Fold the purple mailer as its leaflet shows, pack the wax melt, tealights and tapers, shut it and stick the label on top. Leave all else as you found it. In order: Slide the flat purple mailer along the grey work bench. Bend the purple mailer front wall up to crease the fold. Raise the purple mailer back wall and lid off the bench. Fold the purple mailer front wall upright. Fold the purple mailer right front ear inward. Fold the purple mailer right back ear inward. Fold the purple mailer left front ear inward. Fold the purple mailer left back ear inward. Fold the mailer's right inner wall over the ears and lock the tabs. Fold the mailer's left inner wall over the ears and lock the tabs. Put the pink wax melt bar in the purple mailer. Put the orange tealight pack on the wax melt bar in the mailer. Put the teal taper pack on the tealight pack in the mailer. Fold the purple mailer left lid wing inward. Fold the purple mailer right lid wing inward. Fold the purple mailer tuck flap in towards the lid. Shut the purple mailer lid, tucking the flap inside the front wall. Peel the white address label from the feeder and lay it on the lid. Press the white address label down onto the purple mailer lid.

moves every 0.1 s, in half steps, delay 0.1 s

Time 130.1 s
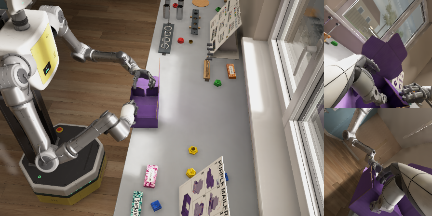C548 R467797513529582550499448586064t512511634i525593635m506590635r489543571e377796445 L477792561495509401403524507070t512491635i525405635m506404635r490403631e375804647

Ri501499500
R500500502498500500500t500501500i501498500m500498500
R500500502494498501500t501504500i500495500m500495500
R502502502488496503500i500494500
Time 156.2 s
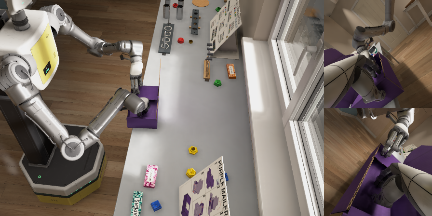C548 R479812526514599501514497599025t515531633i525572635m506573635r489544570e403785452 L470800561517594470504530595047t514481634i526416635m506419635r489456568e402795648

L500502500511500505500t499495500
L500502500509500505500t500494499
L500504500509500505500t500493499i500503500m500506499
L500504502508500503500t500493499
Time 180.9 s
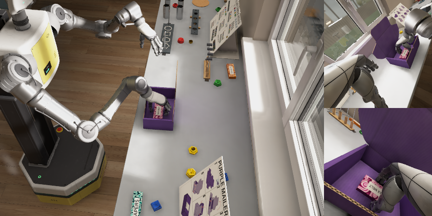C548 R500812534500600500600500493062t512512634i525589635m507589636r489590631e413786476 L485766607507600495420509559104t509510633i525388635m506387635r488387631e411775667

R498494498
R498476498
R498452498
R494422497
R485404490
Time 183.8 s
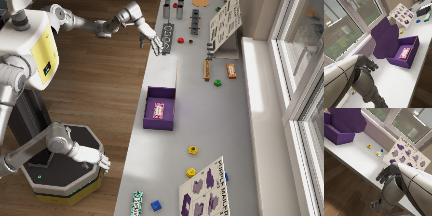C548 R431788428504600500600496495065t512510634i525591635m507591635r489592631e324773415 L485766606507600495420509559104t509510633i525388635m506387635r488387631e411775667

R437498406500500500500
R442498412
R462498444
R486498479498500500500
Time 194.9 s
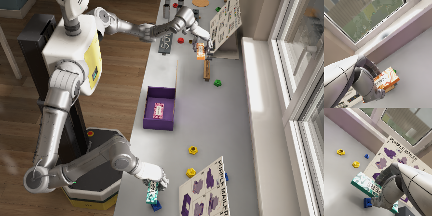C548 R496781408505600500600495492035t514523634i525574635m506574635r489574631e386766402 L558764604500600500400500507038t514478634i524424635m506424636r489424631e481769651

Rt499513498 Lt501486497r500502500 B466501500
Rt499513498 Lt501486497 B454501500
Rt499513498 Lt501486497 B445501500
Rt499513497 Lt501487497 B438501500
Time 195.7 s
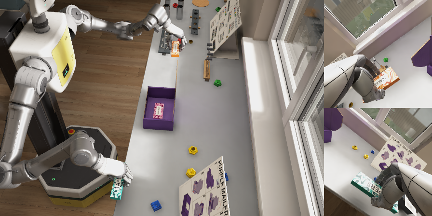C548 R458781412505600500600495492035t514523634i525574635m506574635r489574631e349766406 L520763608500600500400500507038t514478634i524424636m506424636r488425632e443769655

Rt499513498 Lt500486497 B460500500
Rt499513497 Lt500486497 B473500500
Rt499513497 Lt500486497 B487500500
Rt499513497 Lt500487498
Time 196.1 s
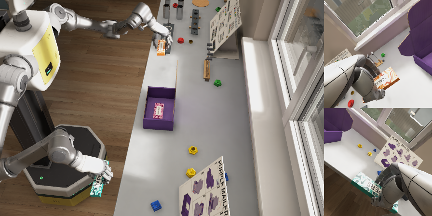C548 R439780414506600500600494492035t514523634i525574635m506574635r489574631e331766408 L501763610500600500400500507038t514478634i524424636m506424636r488425632e425769657

Rt499513498 Lt500487498
Rt498513498 Lt500487498
Rt498513498 Lt500486497
Rt498513497i500495499 Lt500486497
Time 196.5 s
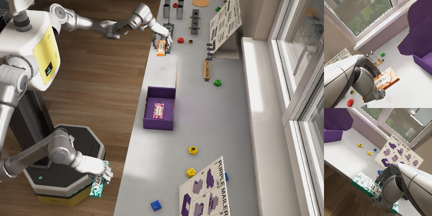C548 R440781414505600500600495492035t514523634i525574635m506574635r489574631e331766408 L502764610500600500400500507038t514479634i524424636m506424636r488425631e425769657

Rt498513497 Lt500486497
Rt498513497 Lt500487498
Rt498513497 Lt500487498
Rt498513498 Lt500486498
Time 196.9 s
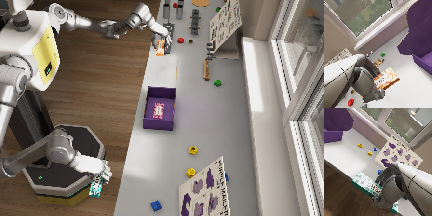C548 R440781414505600500600495492035t514523634i525574635m506574635r489574631e331766408 L502763610500600500400500507038t514478634i524424636m506424636r488425631e425769657

Rt498513498 Lt500486498
Rt498513498 L495500486t500486497e504494502
Rt498513497 L488510445500500502500t500486497e516488494
Rt498513497 L483520409t500486497e527494469
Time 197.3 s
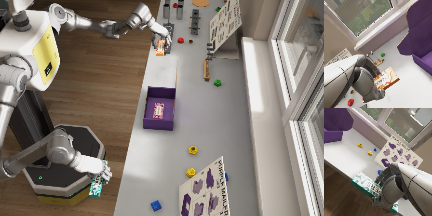C548 R440781414505600500600495492035t514523634i525574635m506574635r489574631e331766408 L502764609500600500400500507038t514478634i524424636m506424636r488425631e425769657

Rt498513497 L481522393500500502500t500487498e532492463
Rt498513497 L481522391498500502500t500487498e534492456
Rt498513498 L481520393498500502500t500486497
Rt498513498 L479522396498502504500t500486497
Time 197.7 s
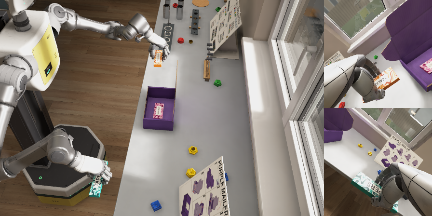C548 R440781414505600500600495492035t514523634i525574635m506574635r489574631e331766408 L498768588498600501400498507038t514479634i524424636m506424636r488425631e432767651

Rt497513498 L479522396t500486497
Rt497513497 L481522393t500487498
Rt497513497 L481522395500500502500t500487498
Rt497513497 L479522396t500486498
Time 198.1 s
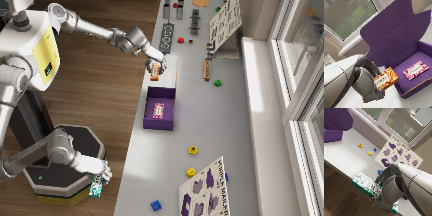C548 R440781414505600500600495492035t514523634i525574635m506574635r489574631e331766408 L494774563496600501400496507038t514478634i524424636m506424636r488425631e438770630

Rt497513497 L479522396498500502500t500486497
Rt497513497 L488522399498500502500t500486497e516498420
Rt497513498 L509524407498500502500t500486497
Rt497513498 L529536427t500486497
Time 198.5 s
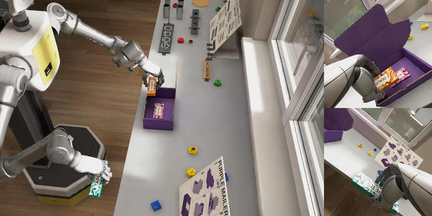C548 R440781414505600500600495492035t514523634i525574635m506574635r489574631e331766408 L492779541494600501400494507038t514478634i524424636m506424636r488425631e442770613

Rt497513498 L546558459t500486498
R508496517t497513497 L545580487t499487498r501502499
R530494555t497513497 L526596503498500500500t499487498
R547494588t497513497 L509596505t499486497e475532511
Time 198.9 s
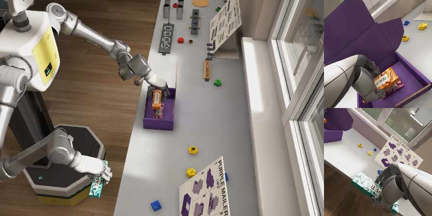C548 R440781415505600500600495492035t514523634i525574635m506574635r489574631e332766408 L499790533493600501401493507038t514478634i524424636m506424636r489425631e441771609

R556494599t497513497 L501570506t499486497r500501500
R556496599t497513497 L499542506t499486497
R554494599t497513497 L498520504t499487497
R555494601t497513498m501494498e605526527 L498510502t500492499i500504499m500503499r500501500
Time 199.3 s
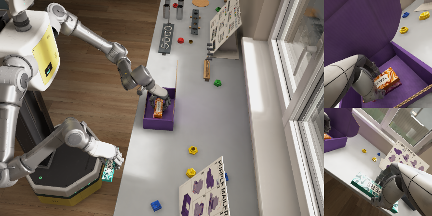C548 R453780436505600499600495492035t514523634i525574635m506574635r489574631e354770409 L500806533493600500401493507038t514478634i524424636m506424636r489424631e437777611

R557494601t497513498 L498502502t500499500i500501500m500501500
R557494601t497513498 L498492502t500501500i500499500m500499500r500499500
R556494599t497513497 L498470502
R556494599t497514497 L496444502i500499500m500499500r500498500
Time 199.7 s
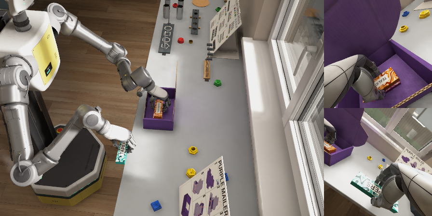C548 R463780454505600499600495492035t514522634i525574635m507574635r489574631e370774415 L500807533493600500401493507040t514480634i525423636m506423636r489424631e437777611

R554494599t497514497m499494498 L491418507t500501500i500499500m500499500
R552494599t497513497 L486408520496500498500t499504500i500496500m500496500r500496500
R551494601t497513497 L483420550484496498500t499507500i500492500m500491500r500491500e501494548
R545496606t496513497 L482444580474492497500t499504500
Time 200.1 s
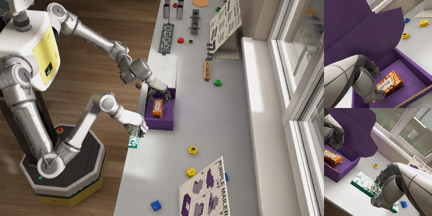C548 R477779477505600500600495492035t514523634i525574635m506574635r489574631e396776430 L499790535494600498400494507046t513483634i525420636m506420636r489420632e439773614

R533498611t496513497 L482460598468490497500t500501500m500495499
R523502612t496513497 L482470600466492497500m500499499
R517504611t496513497 L482474600465492495500
R515504611t496513497 L486474598465490495500
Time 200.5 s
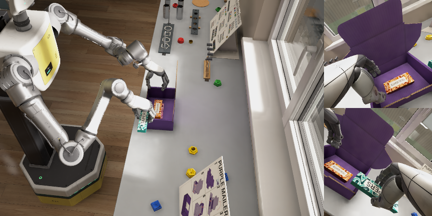C548 R484780500505600499600495492035t514523634i525574635m506574635r489574631e410778447 L496782554498597474400498502055t513485634i525414636m506414635r489413631e428781633

R514502613t496513498 L491476593465490495500
R515504611t496513498 L503480586465490495500
R521506608t496513498e544490580 L522486574465490495500
R534512593t496514497e539484568 L537490563465490495500
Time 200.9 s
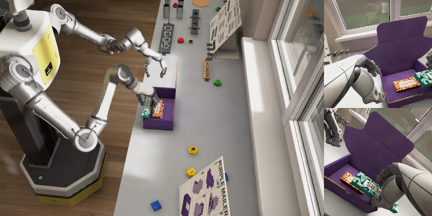C548 R488781523505600499600495492035t514522634i525574635m506574635r489574631e420778464 L495777572504587451400501495055t513485634i525414636m506414635r489413631e415787646

R558530556t496514497 L544494558465490495500
R567554521t496514497 L546494556465490495500t500497500i500502500m500502500r500502500
R546582501t496513497 L546494554465490495500t500495500m500501500
R518590496t496513497 L547494551465490494500t500499500i500501500r500501500
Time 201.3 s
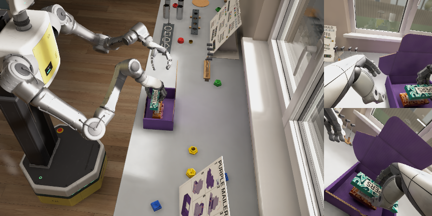C548 R499789535505600499600495492035t514523634i525574635m506574635r489574631e422777472 L505775583510571431401502488052t513484634i525415636m506415635r489414631e408790649

R501570494t496513497 L551494547465490493500t500499500i500501500r500501500
R497540494t496513497 L562500532467490495500m500501500
R498520496t496513497 L579506502472490497500
R500512496t497508499i500497500m500496499 L590512477476492496500
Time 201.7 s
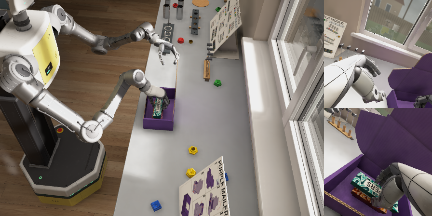C548 R500802534505600499600495493035t514523634i525574635m506574635r489574631e419781471 L516774591516554418402501482050t513482634i525416636m506415635r489415632e407791648

Rt500501500i500499500m500499500r500499500 L595516462479494496500m500501500
R498500496t500499500i500501500m500501500r500501500 L582516451484494498500
L551514428490494497500
Rt500500499i500501500m500501500r500502500 L520512424494496499500
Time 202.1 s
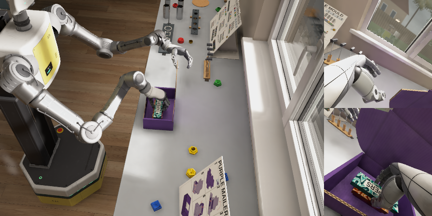C548 R500803534505600500600495493038t514520634i525575636m506575636r489575631e418781471 L537777583520539410402500478049t513482634i524416636m506416635r489415632e419789633

Rt500499500i500501500m500501500r500502500 L503504449
R498502498t499496500i500504500m500504500r500504500
R498516498500500502500t499494500i500509500m500509500r500509500e502498496
R498532496500500504500t499492500i500511500m500512500r500511500
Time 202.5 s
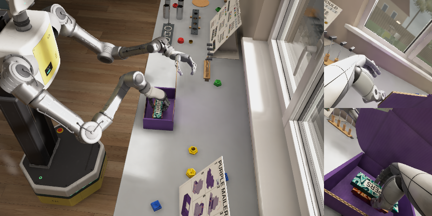C548 R500804534505600500600495493044t513518634i525578636m506578636r489578631e418782471 L538778575522537410403500477049t513482634i524416636m506416635r489416632e419790629

R499542492501500506500t498490500i500512500m500512500r500512500
R499542492501500506500t499492500i500509500m500509500r500509500 L498498496
R499530494500500504500t499496500
R498518498t500501500
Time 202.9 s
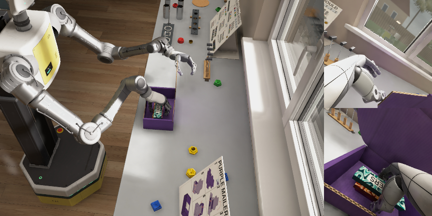C548 R500812533501600500600499492068t511507634i525592636m507592636r488592632e416783470 L538778575522537410403500477049t513482634i524416636m506416635r489416632e419790629

R496510498500500502500
hold
Rt500502500
R498510498t500503500
